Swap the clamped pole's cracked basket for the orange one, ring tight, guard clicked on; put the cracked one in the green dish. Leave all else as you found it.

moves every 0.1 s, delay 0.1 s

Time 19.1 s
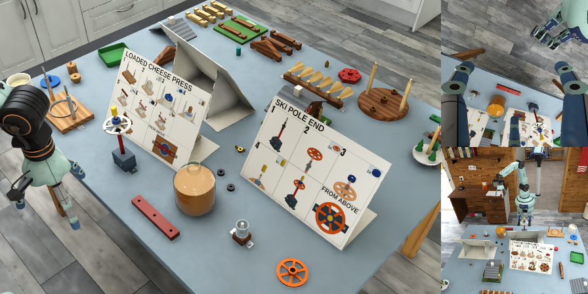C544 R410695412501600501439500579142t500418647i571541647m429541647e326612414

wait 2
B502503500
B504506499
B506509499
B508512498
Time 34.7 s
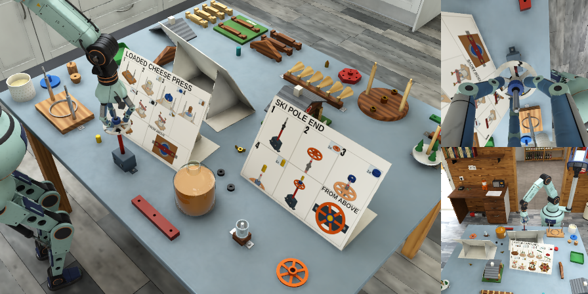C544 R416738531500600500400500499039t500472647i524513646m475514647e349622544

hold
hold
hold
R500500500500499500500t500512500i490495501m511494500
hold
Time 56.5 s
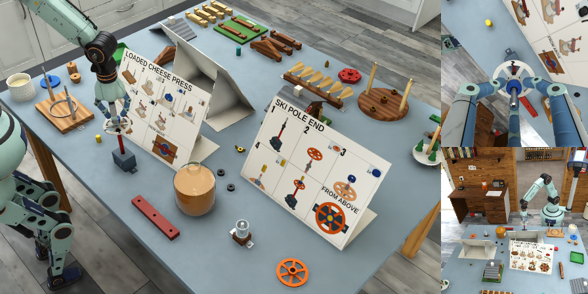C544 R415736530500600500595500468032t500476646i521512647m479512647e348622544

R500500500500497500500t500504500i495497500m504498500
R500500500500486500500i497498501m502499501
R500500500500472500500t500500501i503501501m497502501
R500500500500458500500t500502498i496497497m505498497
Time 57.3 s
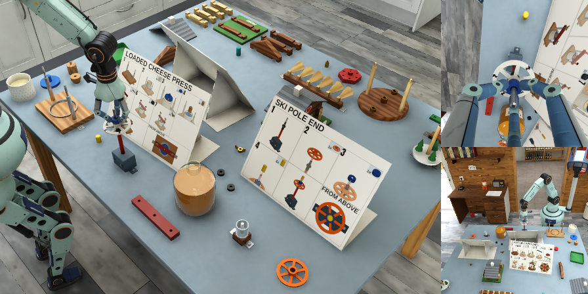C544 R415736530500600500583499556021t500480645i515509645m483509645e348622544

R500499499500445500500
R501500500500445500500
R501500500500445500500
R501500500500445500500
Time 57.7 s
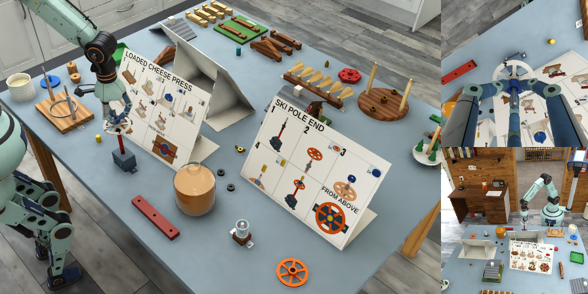C544 R415736530500600501514499599021t500480645i515509645m484509645e348622544

R501500500500446500500
R501500500500445500500
R501500500500446500500
R501500500500453500500
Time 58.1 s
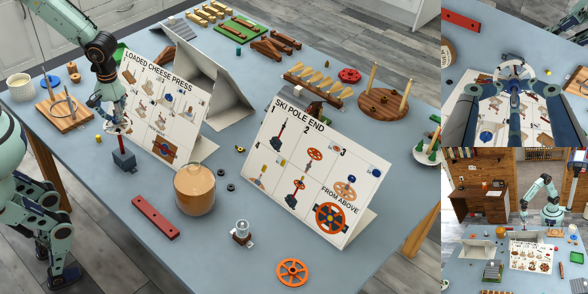C544 R415736530500600500436500577021t500481645i516508645m484510645e348622544

R501500500500465500500
R501498500500480500500
R501497500
hold
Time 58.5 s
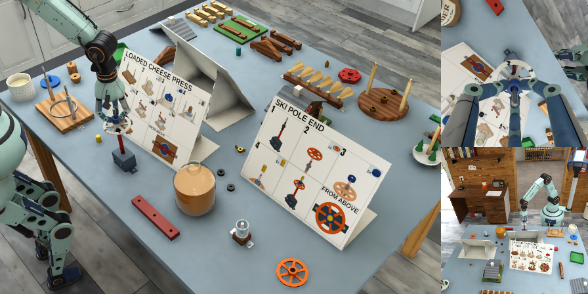C544 R415735530500600500410500543021t500481645i516509645m484510645e348622544

hold
Ri486492493m511491494
hold
R500498501
R500489500t500508496i488492493m510492494
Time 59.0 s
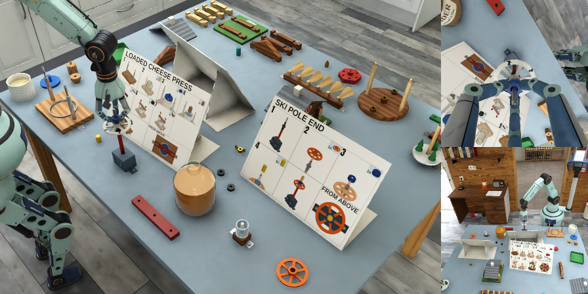C544 R415735530500600500410500543021t500481645i516509645m484510645e347622544

R500479500500502500500
R500472500500505500500t500507497i489493494m510493495
R499469500500508500500m509494495
R494470501500512500500
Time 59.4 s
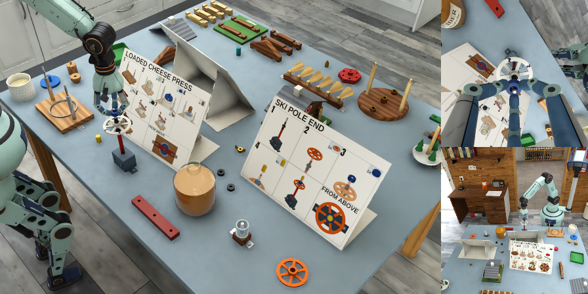C544 R415727530500600500411500546021t500480645i515508645m484509645e343619545

R485475503500516500500i490494495
R471483506500520500500
R459492509500523500500
R453500510500526501500
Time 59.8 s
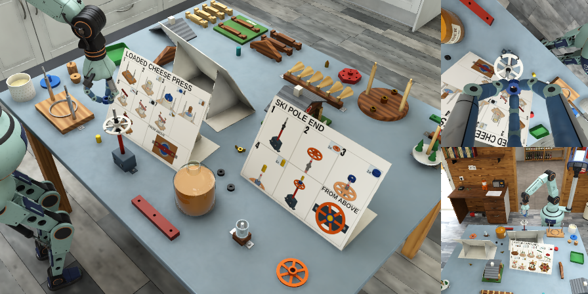C544 R408716531501600500424501565021t500480645i515508645m484509645e333615547

R453507510500527501500
R460521509500527501500
R467536507501527501500
R478546504501527501500
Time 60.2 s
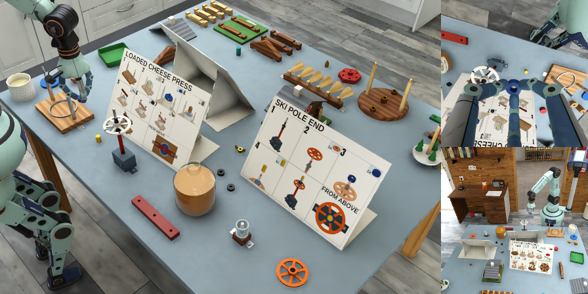C544 R388720535501600500456500590021t500480645i515508645m484509645e318610550

R486550503500527500500
R493551502500527500500
R496552501500527500500
R498553501500527500500
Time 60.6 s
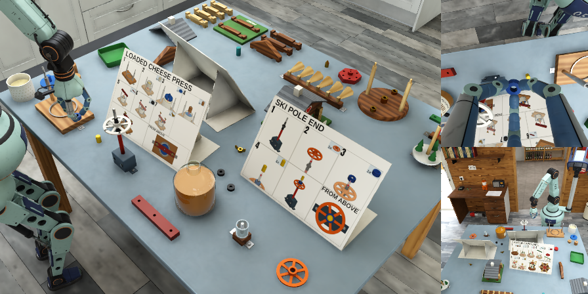C544 R382741536500600501496499600021t500480645i515508645m484509645e327613548

R499553501500527500500
R500552500500525500500
R500551501500521499500
R500546501500513499500
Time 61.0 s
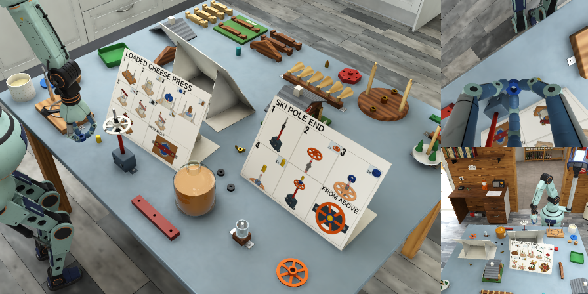C544 R381765537499600501536500593021t500480645i515508645m484509645e349623546

R500539500500505499500
R500529500
R500520500
R501513500
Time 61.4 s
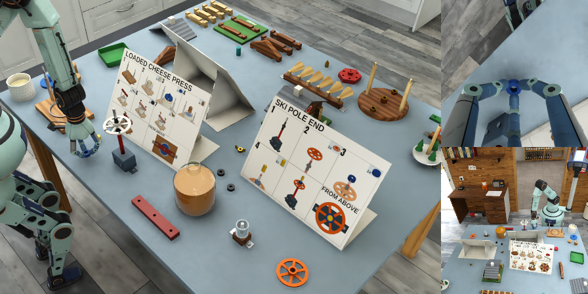C544 R381782537500600500547500588021t500480645i515508645m484509645e365635544

R501508500
R501504500
hold
hold
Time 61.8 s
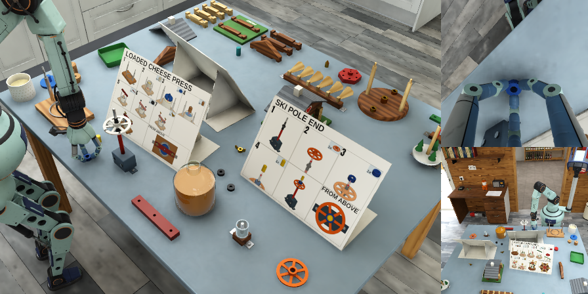C544 R381786536500600500547500589021t500480645i516508645m484509645e369638543

Rt500506497i493495496m506495497
Rt500502499i497498499m502498499
Rt500499500i501500500m499500500
Rt500497500i503502500m497502500
Rt500495500i504502500m496502500
R501500501i503502500
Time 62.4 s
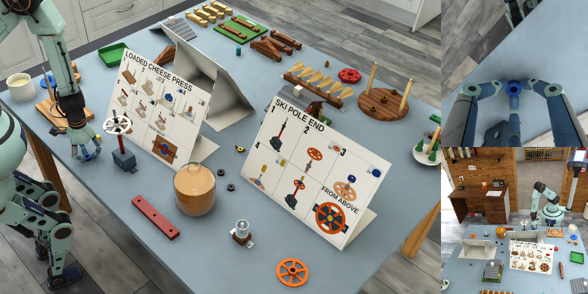C544 R381786536500600500547500589026t500478645i518509645m482510645e369638543

Ri504503501m497502501
Rt500498501i504503501m497502501
Rt500498501m497502501
Ri503502501m498502501
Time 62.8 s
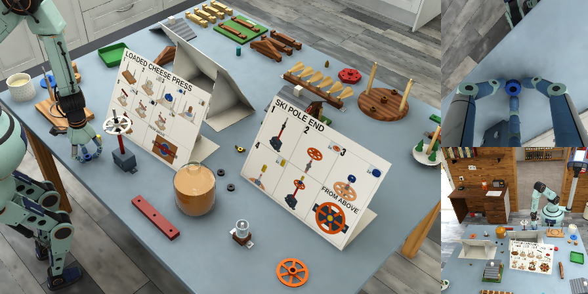C544 R381786537500600500547500589035t500474646i522512646m478512646e369639544

R500498500
R500492500m499501501
R500483500
R500472500
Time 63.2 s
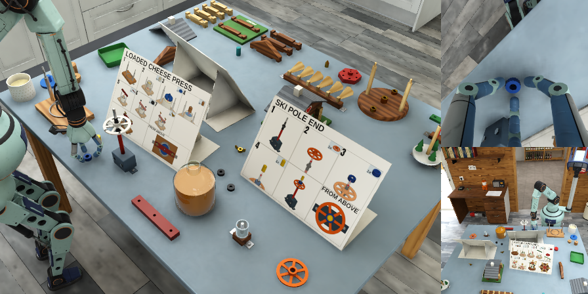C544 R381784537500600501547499589039t500473646i524513647m476514647e367637544

R499462499
R499455498499496501500
R499450499499492501500
R500448499500490500500
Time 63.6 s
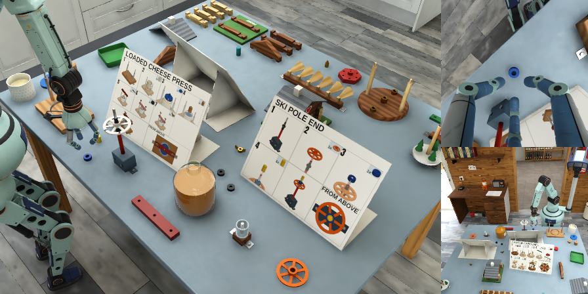C544 R381766537500600500543500590039t500473646i524513647m476514647e353625545

R500448500500488500500
R502447500500487501500
R503447499500487501500
R506449499500488501500
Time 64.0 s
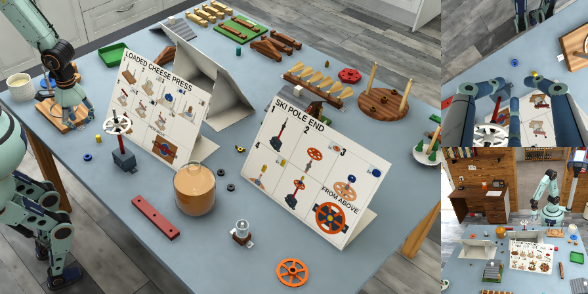C544 R381743536501600500526500596039t500473646i524513647m476514647e331614548

R511450498500488501500
R519452497500487501500
R526458495501487500500
R537472494501487500500
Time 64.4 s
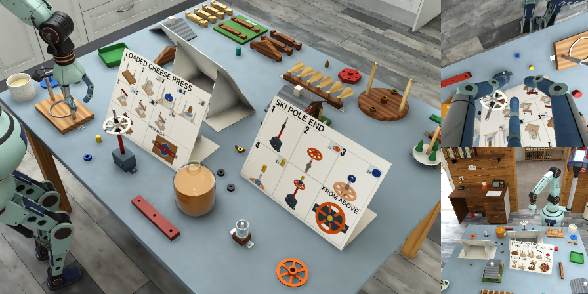C544 R387722535500600499508500600039t500473646i524513647m476514647e318610550

R546486492501487501500
R550498491500487501500
R547506492500488500500
R536516494500490499500
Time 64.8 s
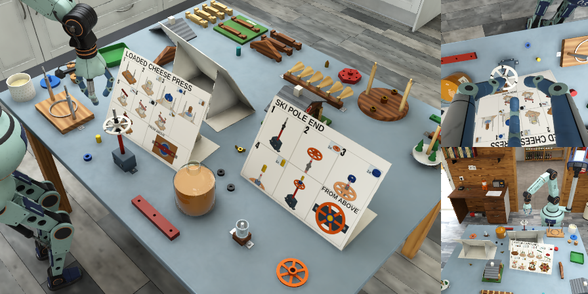C544 R406717532499600500489500599039t500473646i524513647m476514647e329613547

R524525496501491499500
R513532498501493499500
R505535500500495499500
R500533501
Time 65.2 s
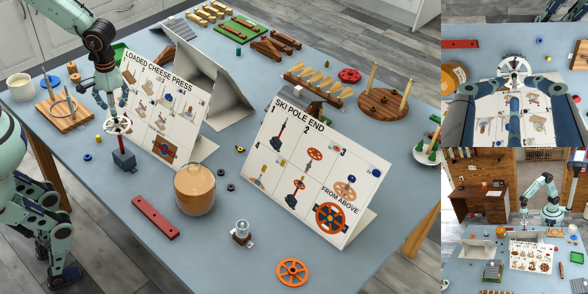C544 R415728530499600501477499597039t500473646i524513647m476514647e343619545

R499529500
R500522500
R500515500
R500507500
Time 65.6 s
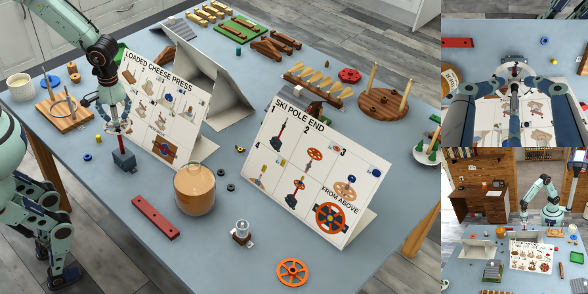C544 R415739530500600500476500597039t500473646i524513647m476514647e349623544

R500502500
hold
hold
Rt500511501i490495500m510494500
Rt500502499i496498498m505497498
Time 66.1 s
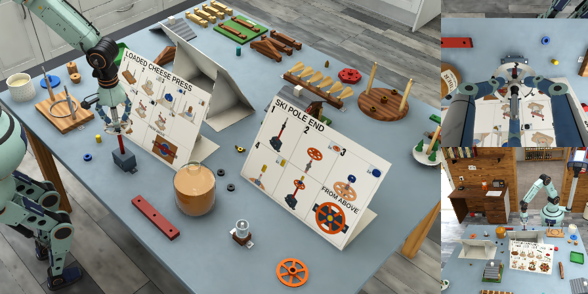C544 R415740530500600500476500597039t500473646i524513647m476514647e350623544

Rt500503500i496498500m504498500
Rt500505500i496498500m504497500
Rt500504501i497499501m503498501
Rt500505500i496498500m504498500
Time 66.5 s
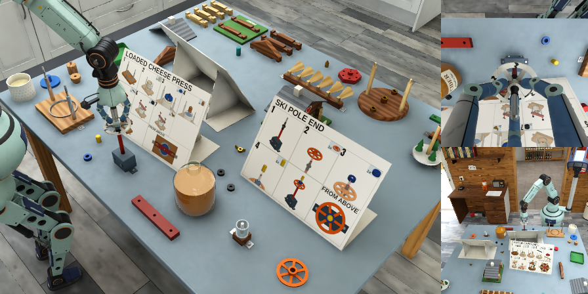C544 R415740530500600500476500597024t500480647i518510647m483510647e350623544

Rt500503498i496497498m504498498
Rt500507496i490494495m510495495
Rt500511494i485491491m515492491
Rm514492492
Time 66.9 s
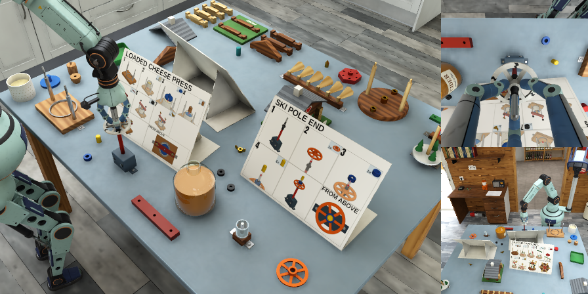C544 R415740530500600500476500597020t500482646i516509646m485509646e350623544

R500494500
R500483500m513493493
R500473500
R500468500500499500500i487491493
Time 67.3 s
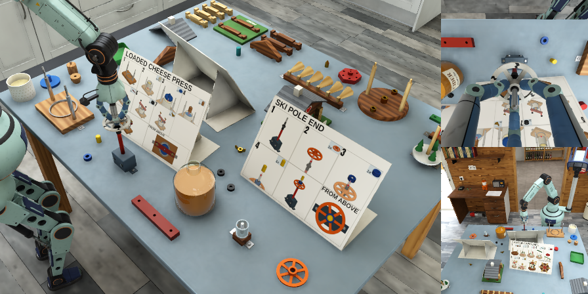C544 R415735530500600500476500597019t500482646i516509646m485508646e348622544

R500466500500498500500
R500467500500497500500
R499467501500497500500
R499467504500497501500
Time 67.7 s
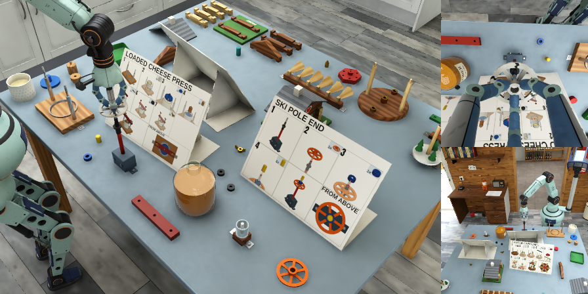C544 R415721530501600500473500596019t500482646i516509646m485508646e341618545

R498468509500496501500
R498470515500495500500
R496477523500494500500
R494484532500494500500
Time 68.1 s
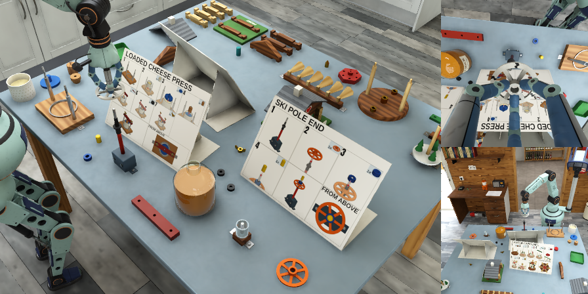C544 R414707535501600500467500594019t500482646i516509646m485508646e335615547

R492492541500493500500
R490500549501492501500
R489504554501491501500
R489506554501491500500
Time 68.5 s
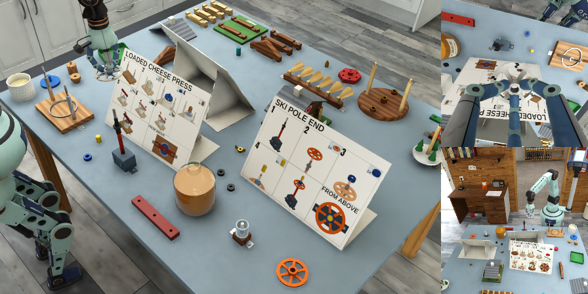C544 R410705554500600500456500590019t500482646i516509646m485508646e329614551

R490506554501492500500
R490506553500492500500
R489506554501491500500
R489506554501491500500
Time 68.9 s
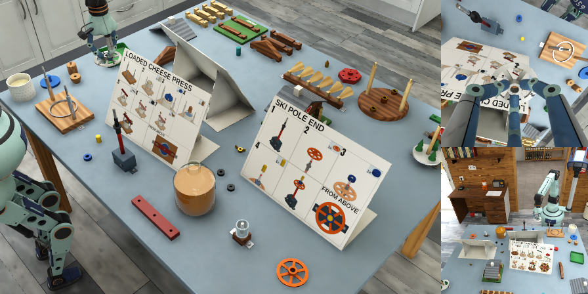C544 R405707578500600499445501583019t500482646i516509646m485508646e328613555

R489507555501491500500
R490507555501491500500
R490507555501492500500
R489507555501492500500
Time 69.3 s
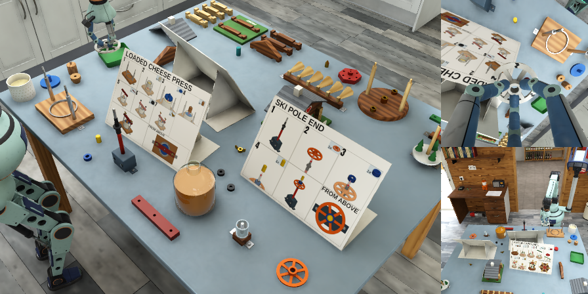C544 R400710601501600499434501575019t500482646i516509646m485508646e329615561

R489506554501491500500
R489506554501491501500
R489507554501491501500
R490507554501492500500
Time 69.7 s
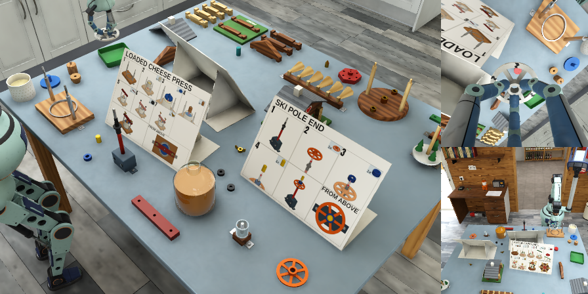C544 R394712625500600499425500566019t500482646i516509646m485508646e333619571

R490507555501492500500i487490492
R489507555501491500500
R489507554501491500500
R489507554501491500500
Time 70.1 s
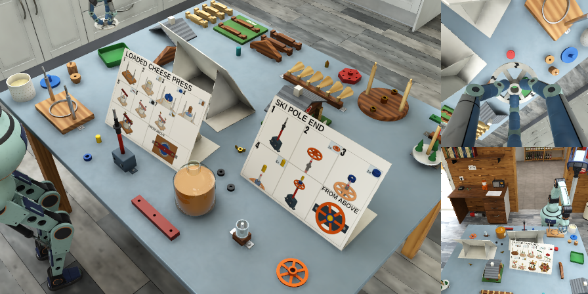C544 R389715649500600499417501555019t500482646i516509646m485508646e337625583

R490508554501491500500
R490509553501492500500
R489513552501492500500
R489519550501491500500
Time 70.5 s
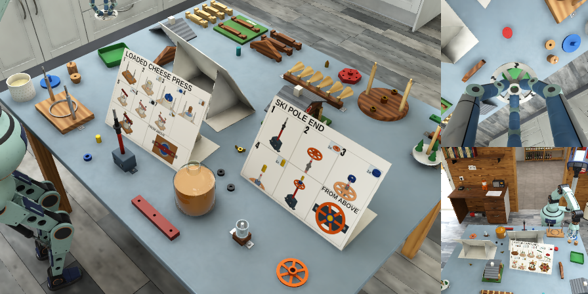C544 R384719672500600499410500544019t500482646i516509646m485508646e340637599

R491527547501491500500
R492535541501492500500
R494542533501493500500
R496547525501494500500
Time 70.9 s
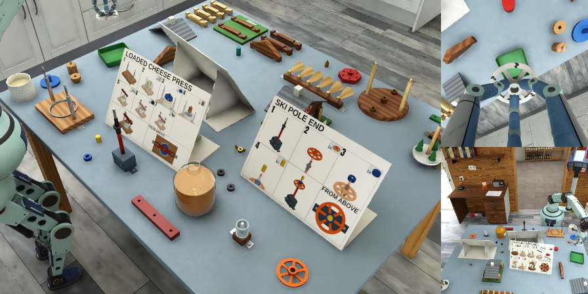C544 R379731691500600499405500532019t500482646i516509646m485508646e341654614

R497550517501495499500
R499548510501497499500
R500539504
R500529501
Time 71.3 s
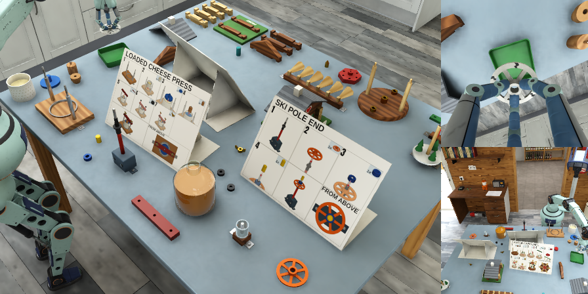C544 R378752698500600500403500526019t500482646i516509646m485508646e342669622

R500517500
Rm512493493
hold
hold
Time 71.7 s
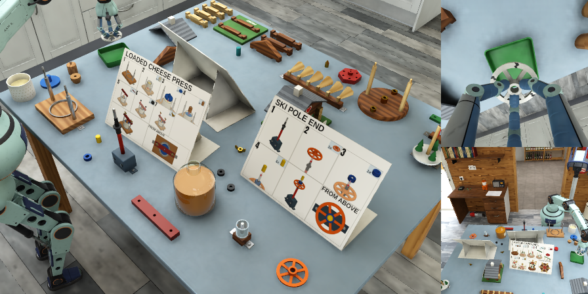C544 R378758698500600500403500526019t500482646i516509646m485508646e342672623

hold
hold
R501511499
R502524497
R503534497
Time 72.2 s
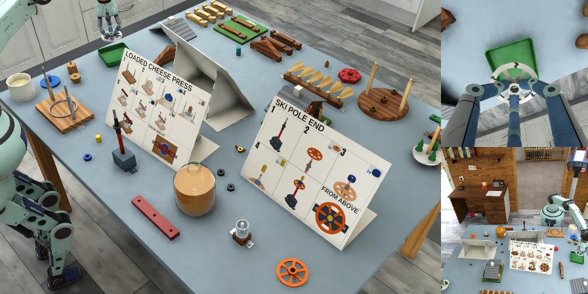C544 R378760698500600500404500526019t500482646i516508646m485508645e342673623

R503539497
R501537498
R500531499
R500524500
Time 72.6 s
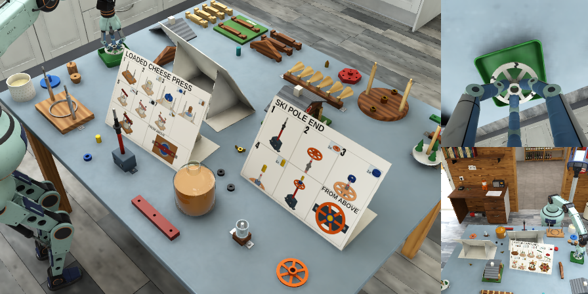C544 R379776697500600500404500526019t500482646i516508646m485508645e344681625

R500517500
R500511500
R500508500m511493494
hold
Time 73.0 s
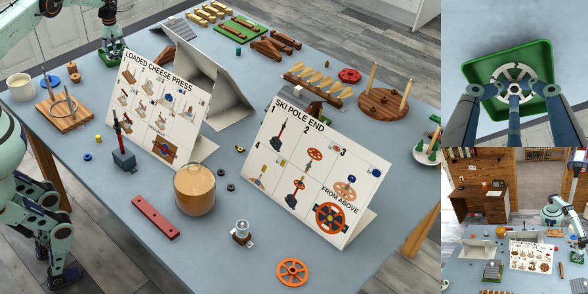C544 R379784697500600500404500526019t500482646i516508646m485508645e345686626

R499503500
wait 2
R500502500t500508497i490494495m508496496
R500501500t500503499i496498499m503498499
Rt500499500i501500500m499500500
R500499500t500497500i503501500m497501500
R500492500t500495500i504502500m496503500
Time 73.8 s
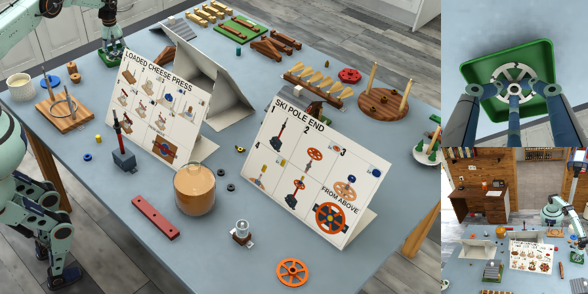C544 R379784697501600500404501526022t500480646i518509646m484508646e345686626

R500483500t500492500i507505500m492505500
R499470500t500494500i505504500
R500459500i503503501m495503501
R500451500500501500500m498502501
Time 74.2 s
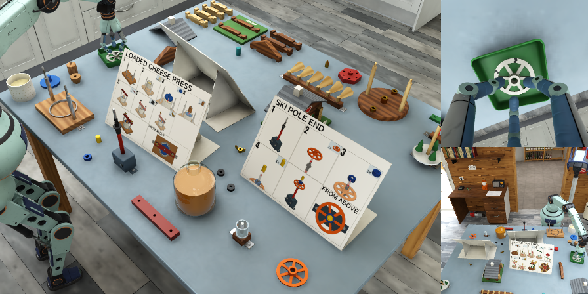C544 R379774697501600501404501526038t500472646i523513646m477512646e344681625

R500448500500503501500
R500446500499505501500
R500445500499507500500
R500447500500509500500
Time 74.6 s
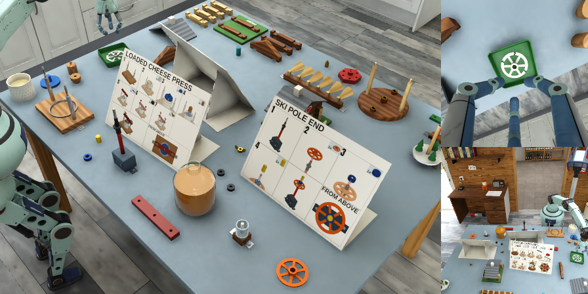C544 R379751697500600500405500532039t500472646i524514647m476514647e343669622

R501446498500509500500
R503447494499509500500
R505449489499509500500
R508452482500510500500
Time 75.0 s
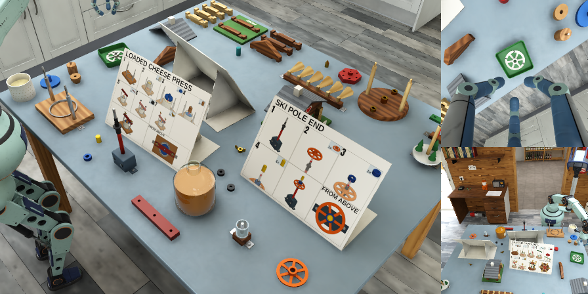C544 R380728695501600500410500544039t500472646i524514647m476514647e341661618

R511456474500510501500
R514464465500509501500
R517471458499509500500
R518480455499509500500
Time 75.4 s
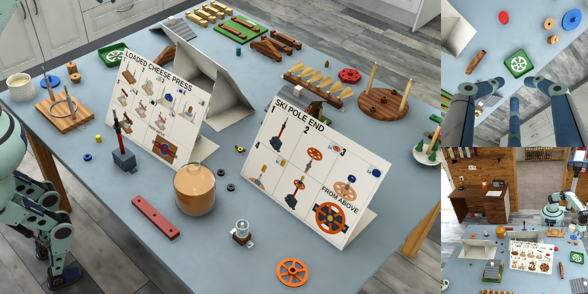C544 R385710682500600501418500557039t500472646i524514647m476514647e342648609

R519489453500509500500
R520495451500509500500
R521497450499509500500
R521499450499510500500
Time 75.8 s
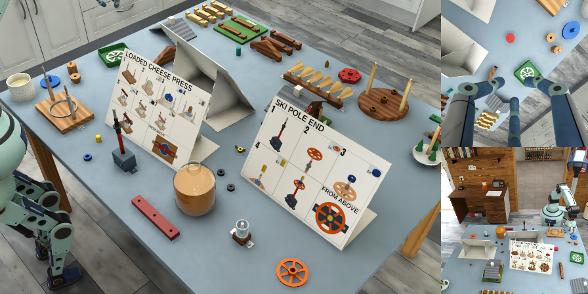C544 R394706662500600501427500568039t500472646i524514647m476514647e342635595

R521500450499510500500
R520500450499509500500
R520500450500509500500
R520500450500509500500
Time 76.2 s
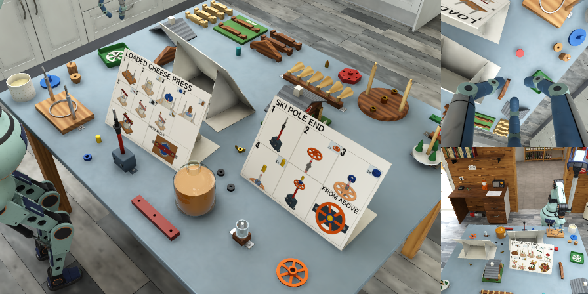C544 R404706640500600501437500578039t500472646i524514647m476514647e342628583

R520499450499509500500
R521499451499509500500
R521500451499509500500
R520500451499510500500
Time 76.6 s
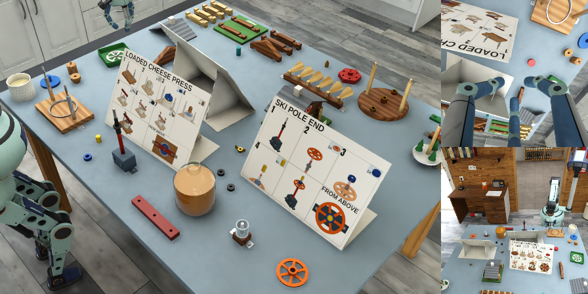C544 R413706618500600501449499586039t500472646i524514647m476514647e343624573

R520500450499510500500
R520500450499509500500
R520500450499509500500
R520500450500509500500
